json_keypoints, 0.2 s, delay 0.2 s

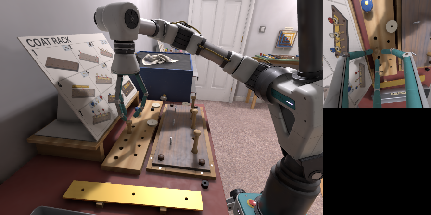R 661 -9 91, 0 0 -100, -67 74 0, 30, tips 0 -22 199, 19 11 199, -19 11 200. Base. Camera 551 505 362, 0 -91 -42, -100 -1 3
{"arm": {"points": [661.0, -9.1, 211.5, 677.9, -27.7, 91.5, 644.0, 9.5, 91.5], "thumb": [0.0, -21.6, 199.4], "index": [18.6, 11.0, 199.3], "middle": [-18.6, 10.9, 199.7]}, "base": [0.0, 0.0, 0.000]}

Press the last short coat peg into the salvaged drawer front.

{"arm": {"points": [660.1, -9.0, 199.2, 677.2, -27.5, 79.2, 643.3, 9.6, 79.2], "thumb": [0.0, -20.8, 199.6], "index": [18.3, 11.1, 199.5], "middle": [-18.4, 11.0, 199.5]}, "base": [-0.1, 0.0, 0.000]}
